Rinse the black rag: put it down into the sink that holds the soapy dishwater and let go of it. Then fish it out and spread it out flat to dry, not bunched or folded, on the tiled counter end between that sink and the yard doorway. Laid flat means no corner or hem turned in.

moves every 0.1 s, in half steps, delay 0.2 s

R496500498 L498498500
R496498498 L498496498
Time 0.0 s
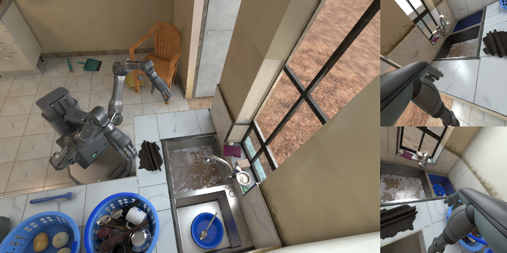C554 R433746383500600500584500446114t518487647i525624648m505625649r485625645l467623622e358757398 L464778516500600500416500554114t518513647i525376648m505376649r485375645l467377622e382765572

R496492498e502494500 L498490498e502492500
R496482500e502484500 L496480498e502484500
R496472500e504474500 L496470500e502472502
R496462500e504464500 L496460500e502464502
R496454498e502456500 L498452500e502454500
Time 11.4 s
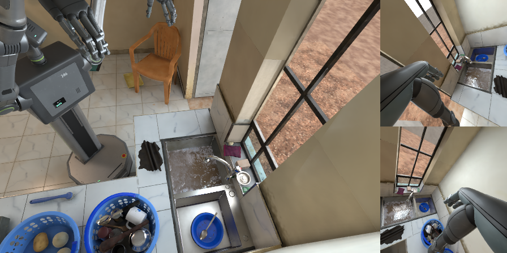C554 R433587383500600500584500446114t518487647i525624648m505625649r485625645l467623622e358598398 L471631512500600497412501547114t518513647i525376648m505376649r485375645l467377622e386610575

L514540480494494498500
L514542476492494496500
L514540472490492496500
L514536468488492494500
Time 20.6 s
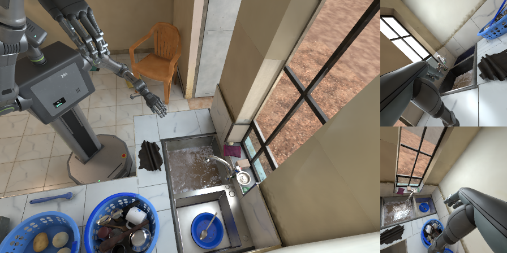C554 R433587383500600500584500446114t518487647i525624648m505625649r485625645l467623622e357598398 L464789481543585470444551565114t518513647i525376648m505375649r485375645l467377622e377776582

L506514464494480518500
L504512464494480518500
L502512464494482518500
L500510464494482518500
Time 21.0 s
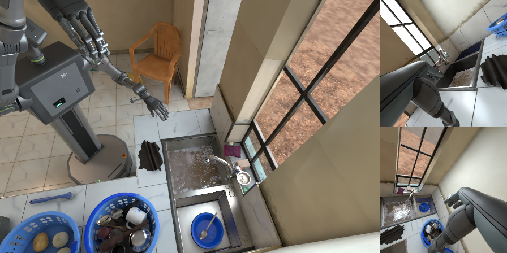C554 R433587383500600500584500446114t518487647i525624648m505625649r485625645l467623622e357598398 L466793476537589472431546556114t518513647i525376648m505375649r485375645l467377622e377785569

L498508464492482518500
L496506462492484518500
L494504462494484518500
L494504462494486518500
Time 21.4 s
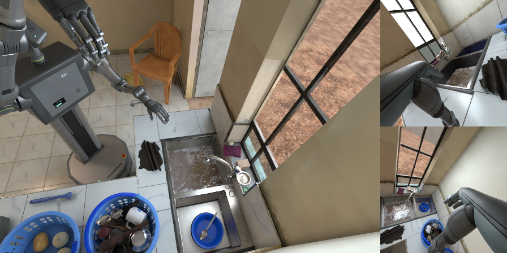C554 R433587383500600500584500446114t518487647i525624648m505625649r485625645l467623622e357598398 L466795470530591472421541546114t518513647i525376648m505375649r485375645l467377622e377792556

L492504464494486518500
L492504464494486518500
L490502464494486518500
L488500464494486516500
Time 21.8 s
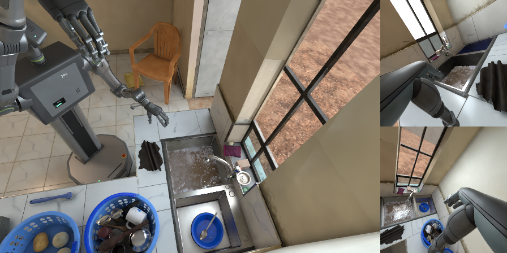C554 R433587383500600500584500446114t518487647i525624648m505625649r485625645l467623622e357598398 L465796463523593471413533537114t518513647i525376648m505375649r485375645l467377622e377796544

L488500466494488516500
L486498466496490516500
L486498468496490516500
L486496468496490514500
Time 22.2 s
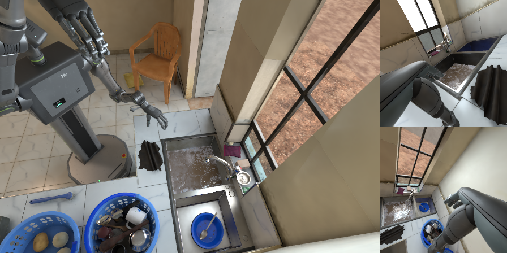C554 R433587383500600500584500446114t518487647i525624648m505625649r485625645l467623622e357598398 L463797458516594469408526529114t518513647i525376648m505375649r485375645l467377622e377799533

L486496470496490514500
L486496470496492512500
L486496472496492512500
L486496474496494512500
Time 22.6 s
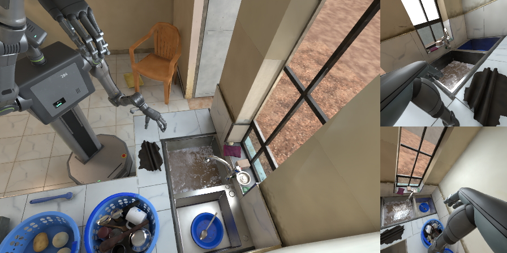C554 R433587383500600500584500446114t518487647i525624648m505625649r485625645l467623622e357598398 L461797452510594467404518523114t518513647i525376648m505375649r485375645l467377622e377800524

L486496476496494510500
L488494478496494510500
L488494478498494510500
L488494480498496508500
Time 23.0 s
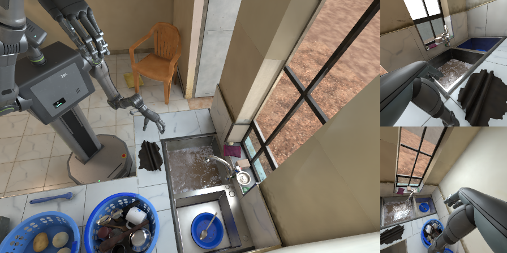C554 R433587383500600500584500446114t518487647i525624648m505625649r485625645l467623622e357598398 L459796448505593465403512519114t518513647i525376648m505375649r485375645l467377622e377800516

L488496482498496508500
L488496484498496506500
L490494486498496506500
L490494488
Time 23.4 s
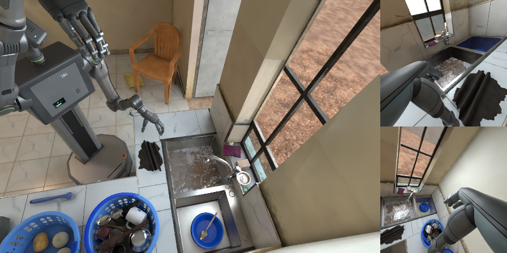C554 R433587383500600500584500446114t518487647i525624648m505625649r485625645l467623622e357598399 L457796445501593464402507516114t518513647i525376648m505375649r485375645l467377622e377800511

L492496490498498504500
L492496492500498504500
L494498494500498504500
hold
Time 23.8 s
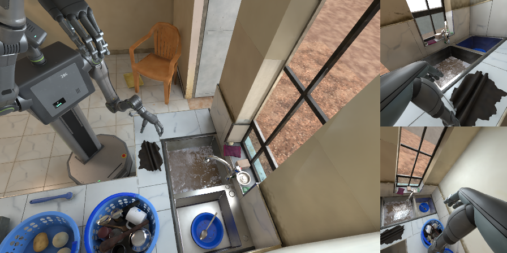C554 R433587383500600500584500446114t518487647i525624648m505625649r485625645l467623622e357598399 L456795443499593463401505514114t518513647i525376648m505375649r485375645l467377622e376800507

L496498496
hold
hold
hold
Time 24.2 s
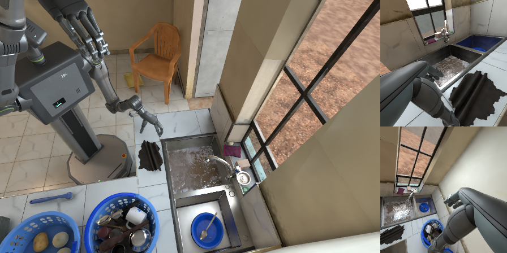C554 R433587383500600500584500446114t518487647i525624648m505625649r485625645l467623622e357598399 L455795442498593463401503513114t518513647i525376648m505375649r485375645l467377622e377800506

hold
hold
L496496500
hold
hold
L496496500
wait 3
L494512494t500497501i500503501m500503500r500503500l500502501
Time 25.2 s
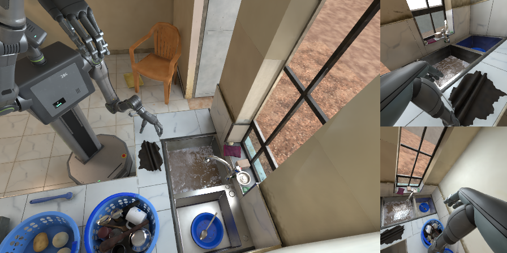C554 R433587383500600500584500446114t518487647i525624648m505625649r485625645l467623622e357598399 L455795442498593463401503513114t518513647i525376648m505375649r485375645l467377622e376800506

L490526486500500498500t500494501i500506501m500507500r500507500l500505503
L486542480t500491501i500509501m500510500r500509500l500507504
L482550476498500496500t500495500i500504500m500505500r500505500l500506503
L482554476498500496500t500496500i500503500m500505500r500505500l500502501
L482554478t500497500i500503500r500504500l500501501
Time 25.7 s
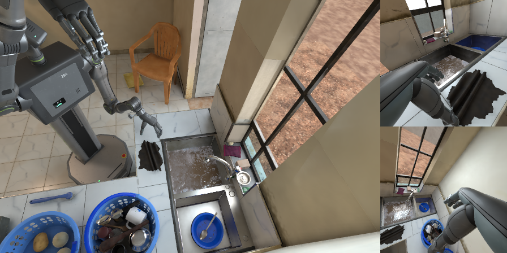C554 R433587383500600500584500446114t518487647i525624648m505625649r485625645l467623622e357598399 L454799440499593463401504513106t518506648i525383650m505382649r485382645l467382625e372800503

L486550482500500496500t500492501
L488548486t500499500i500499500r500501500
L492544490t500500499i500501500m500501500
L494544494t500493500i500504500m500503500
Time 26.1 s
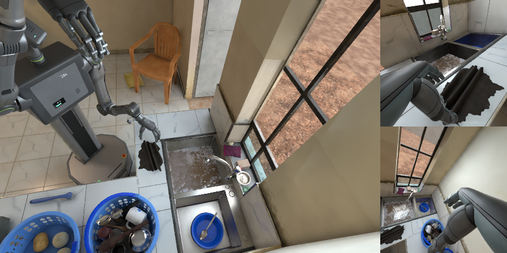C554 R433587383500600500584500446114t518487647i525624648m505625649r485625645l467623622e357598399 L452808436500593462401506514096t518501648i525387650m505387649r485387645l467386627e361800499

L494540496t500501500i500499500m500501500
L496534496t500501500i500498499
L496522498t500505500i500499500m500499500
hold
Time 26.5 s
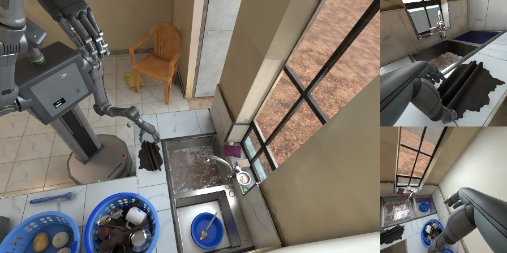C554 R433587383500600500584500446114t518487647i525624648m505625649r485625645l467623622e357598399 L451815435501593462401506514090t518496648i525389650m505389649r485387645l467386627e356800499

Lt500501500i500501500
hold
hold
L498500500
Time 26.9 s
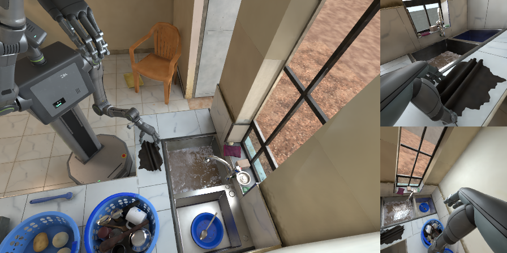C554 R433587383500600500584500446114t518487647i525624648m505625649r485625645l467623622e357598398 L451818435501593462401506514095t518501648i525388649m505388649r485387645l467386627e354800499

L498504500
L498506500
L498508500
L498508500
L498508500
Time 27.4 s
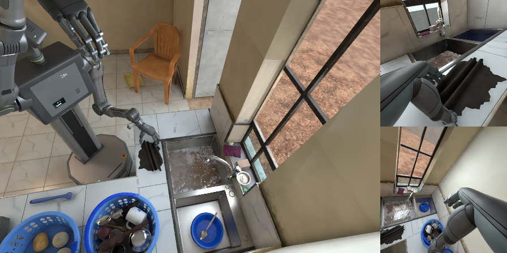C554 R433587383500600500584500446114t518487647i525624648m505625649r485625645l467623622e357598398 L451819435501593462401506514095t518501648i525388649m505388649r485387645l467386627e354800499

L498506500
hold
L498504500500500500500
hold
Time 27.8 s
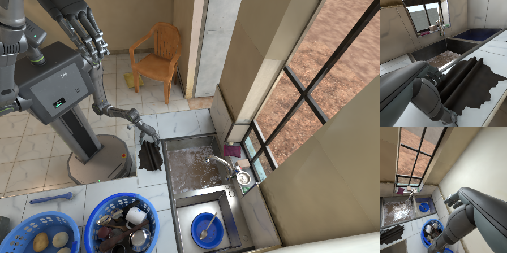C554 R433587383500600500584500446114t518487647i525624648m505625649r485625645l467623622e357598398 L451820435501593462401507513095t518501648i525388649m505388649r486387645l467386627e354800499

hold
Lt499499500i500501500m500502500r499502500l500510503
Lt499496500i500505500m500505500r499506500l500514503
L496506500t500492500i500508500m500509500r499509500l500515502
Lt500488500i500510500m500510500r500512500l500512501
Lt499488500i500511500m500511500r500513501l500505500
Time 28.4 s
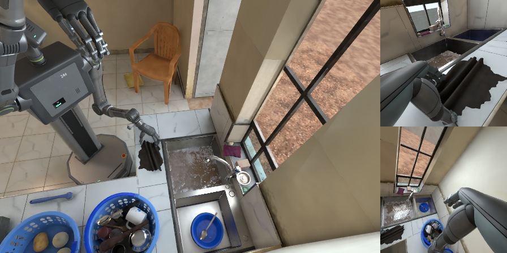C554 R433587383500600500584500446114t518487647i525624648m505625649r485625645l467623622e357598398 L451820435501593462401507514093t518501648i525389649m505390649r485388644l467395629e354800500

Lt499488500i500511500m500511500r500513501l500505500
Lt499489500i500511500m500511500r499513500
Lt499490500i500505500m500505500r499512500
Lt500497500i500505500m500504500r499512500
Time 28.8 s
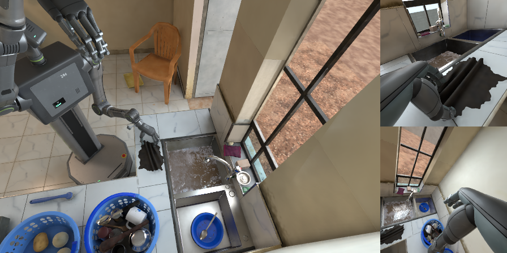C554 R433587383500600500584500446114t518487647i525624648m505625649r485625645l467623622e357598398 L451820435502593462401508514067t518489648i525403649m505404649r486397645l467406630e353800499

Lt500497500r499505500
Lt500501500i500501500m500501500r499505500l500501500
Lt501487498i500506499m500503499r499508500l500504500
Lt502474494i500513497m500507498r499512500l500506500
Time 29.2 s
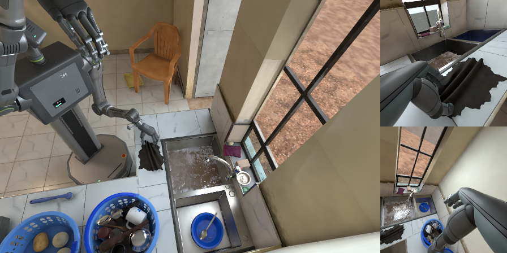C554 R433587383500600500584500446114t518487647i525624648m505625649r485625645l467623622e357598398 L451820435503593462401508514052t518481648i525411649m505411649r486404645l467408630e353800499

Lt503463489i500520495m500511497r500514500
Lt502471491i500517496m500511498r500514500l500506500
Li499512498m500509499r500513500l500506500
Lt500492498i499508499m500508499r499514500l500508500
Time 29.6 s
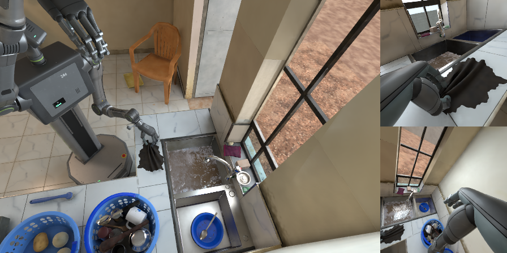C554 R433587383500600500584500446114t518487647i525624648m505625649r485625645l467623622e357598398 L451820435503593462401509514017t520456643i525424646m505418647r486409645l467414630e353800499

Lt501493498i500509498m500508499r499514500l500508500
Lt501491497i500510497m500507499r499513499l500507500
Lt501491497i500511497m500506500r500511499l500506500
Lt501490496i499512496m500504500r500510499l500504500
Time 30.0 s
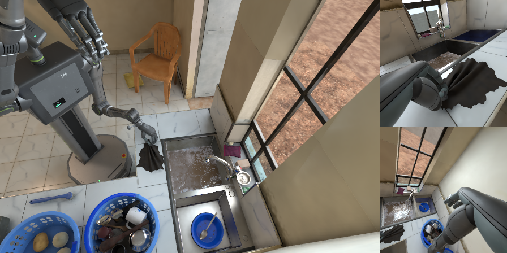C554 R433587383500600500584500446114t518487647i525624648m505625649r485625645l467623622e357598398 L451820435503593462401509514000t520442639i524433646m505429646r485419645l467422630e353800499

Lt502489496i499514496m500504500r500509500l500504500
Lt502488495i499515495m500504499r500508500l500504500
Lt502488495i499516494m500505499r500508500l500504500
Lt503487494i499517494m500505499r500508499l500504500
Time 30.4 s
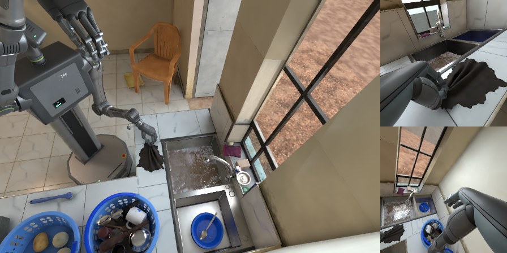C554 R433587383500600500584500446114t518487647i525624648m505625649r485625645l467623622e357598398 L451820435503593463401509514000t519441640i525432647m505435646r485427645l467429630e353800499

Lt503486494m501506499r500508499
Lt503485493i499518493m501506498l500502500
L494514502t503485493i499519493m500506498r500507499l500502500
Lt503484492i499520492l500502500
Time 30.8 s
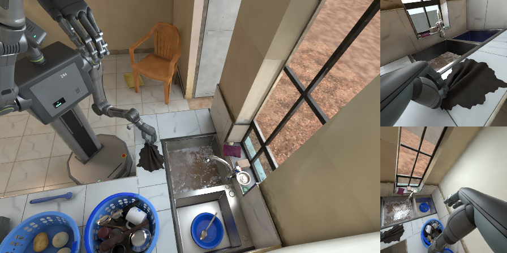C554 R433587383500600500584500446114t518487647i525624648m505625649r485625645l467623622e357598398 L451819435503593463401509514000t519440641i525433649m505437647r485431645l467434630e353800499

Lr500507499l500502500
Lt504483492i499521492m501504499r500507499l500502500
Lr500507499
Li499521491m501505498r500507499
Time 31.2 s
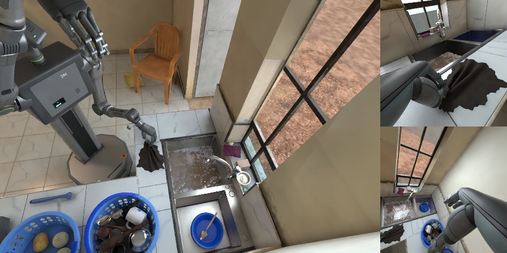C554 R433587383500600500584500446114t518487647i525624648m505625649r485625645l467623622e357598398 L452819434503593463401509514000t518440641i524433649m504440646r485433646l467436630e354800499

Lt503482491i498522491r500508499l500502500
Lm500506497
Lt503481490
Li502524490
hold
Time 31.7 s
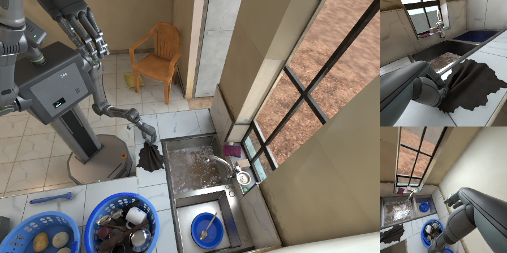C554 R433587383500600500584500446114t518487647i525624648m505625649r485625645l467623622e357598398 L452819434503593463401509514000t518440642i521432650m505441647r485434647l467439630e354800499

Lr500508498
Ll500501500
Lt503481490i495521491
hold
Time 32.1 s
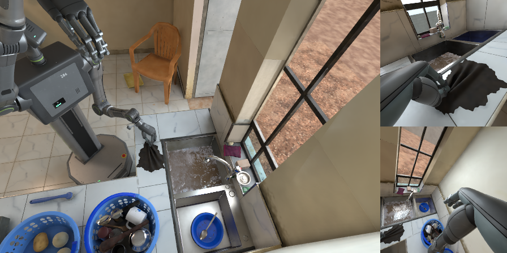C554 R433587383500600500584500446114t518487647i525624648m505625649r485625645l467623622e357598398 L452819434503593463401509514000t519439642i528435650m505441646r484434647l467439630e354800499

hold
L500492504i499523490
L504482504i499524490
L506478506498498506500i496522490m501506498r501508497
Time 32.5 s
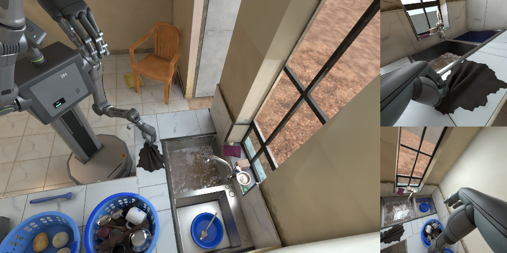C554 R433587383500600500584500446114t518487647i525624648m505625649r485625645l467623622e357598398 L452819434503593463402509515000t518439642i524433650m505441646r484435647l468440630e354800499

L504480502i493510495
Lt503487493
hold
Lt504487493i496512494
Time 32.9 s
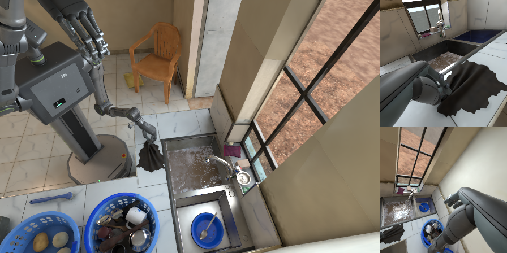C554 R433587383500600500584500446114t518487647i525624648m505625649r485625645l467623622e357598399 L453816435501593462401506514000t519433640i529445646m505442647r485442645l468440630e357800500

L498498500t504490495i496511495r500496500l500496500
Lt502497498i498507498m500503499
Lt501505501i499504500m500501500
L498496500t500509502i500502500m500500501
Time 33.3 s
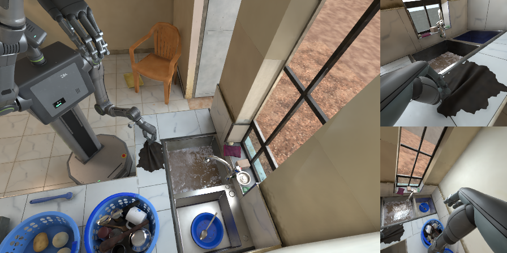C554 R433587383500600500584500446114t518487647i525624648m505625649r485625645l467623622e357598399 L453816435501592462401506514000t517433640i527443647m505441648r485442644l468439630e358800500

L500484504t499513503i500498501m499496501r500497500l499497500
L502470508t498522505i501489504m499491502r500491500l500493500
L504458514504502500500t498528505i502486504m499482504r501491500l500491500
L504456520508502500500t497520505i502489503m498491503r500498500l500497500
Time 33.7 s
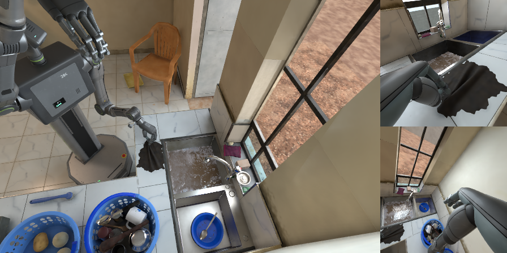C554 R433587383500600500584500446114t518487647i525624648m505625649r485625645l467623622e357598399 L453816435500592462401506514000t517436639i527443648m504442648r485438644l467435630e358800500

L506458524510504498500t498521506i503486504m498489504r500498500l500497500
L506464526514504498500t499518505i501485503m501492501r500496500l500495500
L506468526514504498500t501512502i500486502m501491500r500491500l500491500
L506474526516504500500t501512502i499488500m502490499r500489500l500490500
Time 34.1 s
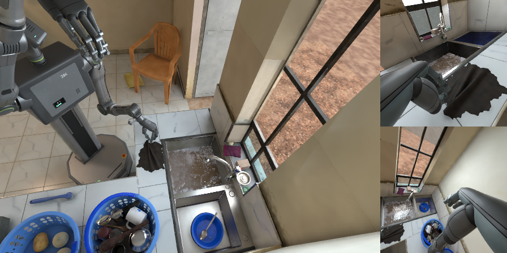C554 R433587383500600500584500446114t518487647i525624648m505625649r485625645l467623622e357598399 L454809438500594465401506515005t514455643i529432651m502432650r485431644l467429630e363801501

L506478526516504500500t502511502i499491499m501489500r500489500l500490500
L506480526516504500500t501511502i498489499m501489500r500489500l500489500
L504482526516504498500t501511501i498490498m500489499r500489500l500489500
L504480526516504498500t501511501i498491498m500490499r500489500l500490500
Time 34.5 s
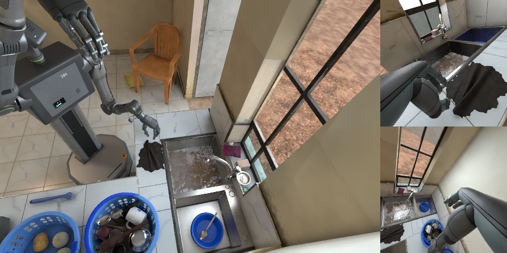C554 R433587383500600500584500446114t518487647i525624648m505625649r485625645l467623622e357598399 L455805443500596473402505518033t515469646i529417652m504419650r485419644l468417630e369801503

L504480524516506498500t501511500i499492498m500489499r500489500l500490500
L504484520514504500500t501511500i499490499m500489500r500489500l500492500
L502490514t501511501i499490499m500489500r500489500l500490499
Lt501511501i499489499m500489500r500489500l500491498
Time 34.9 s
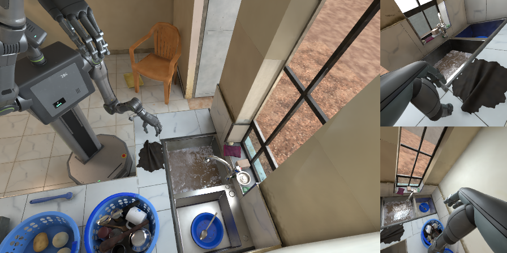C554 R433587383500600500584500446114t518487647i525624648m505625649r485625645l467623622e357598399 L456802448501598482402504520060t517483647i526405650m504406649r485405645l468403630e374800503

Lt501511501i499489500m501489500r500490500l500490498
Lr500493500l500493498
Lt500504500i500496500m500496500r500496500
Ll500498499
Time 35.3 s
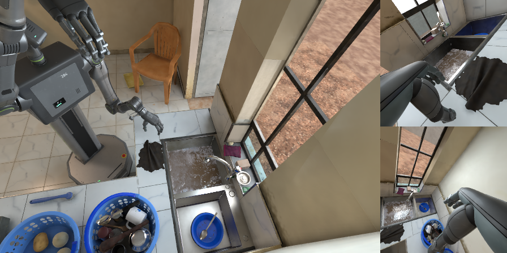C554 R433587383500600500584500446114t518487647i525624648m505625649r485625645l467623622e357598399 L457801450500599485402503522088t518497648i525391649m504391649r485391645l468391628e377800504

L496502492500502500500t500496500i500503500m500504500r500504500l500503501
L494510482i500504500m500505500r500505500l500505502
L492520468498504500500t500496500i500504500m500505500r500505500
L488528458496504500500t500496500i500504500m500504500r500503500l499500500
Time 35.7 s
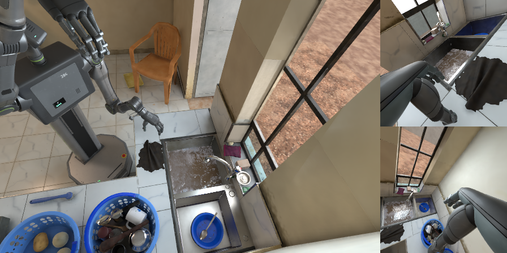C554 R433587383500600500584500446114t518487647i525624648m505625649r485625645l467623622e357598399 L457801449500599486402503522094t518500648i525388649m505388649r485388645l468389628e377800504

L486534454496504500500t500496500i500501500m500501500
L486538454496504498500t500487500i500506500m500503500
L488540460t499500500i500499500m500501500
L490540468498502500500t500502500i500501500
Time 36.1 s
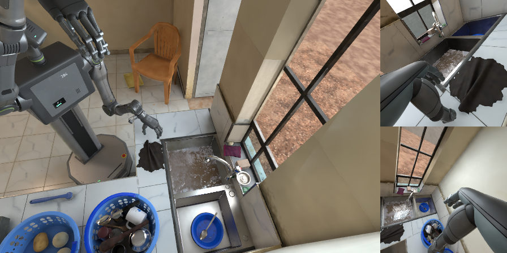C554 R433587383500600500584500446114t518487647i525624648m505625649r485625645l467623622e357598399 L456805443499599484403503524084t518495648i525393649m505394649r485393645l468394630e371800498

L492540478498502500500i500499500m500499500
L494540486
L496540490t500501500
L496536494
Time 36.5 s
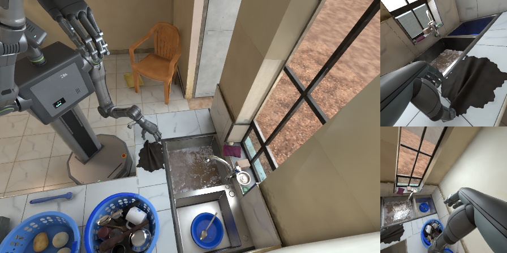C554 R433587383500600500584500446114t518487647i525624648m505625649r485625645l467623622e357598399 L454812437499599483403504525081t518493648i525394649m505395649r485393645l468394630e365799494

L496530496
hold
hold
hold
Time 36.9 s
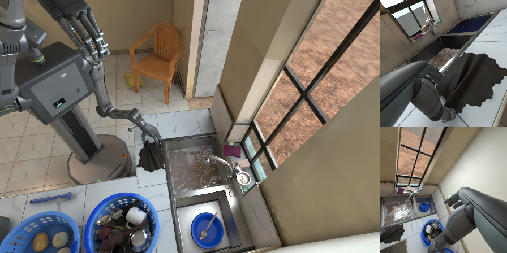C554 R433587383500600500584500446114t518487647i525624648m505625649r485625645l467623622e357598399 L454819436499598483403504526082t518494648i525394649m505394649r485393645l468394630e362800494

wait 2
L498502500
L498504500
L498508500
L498508500
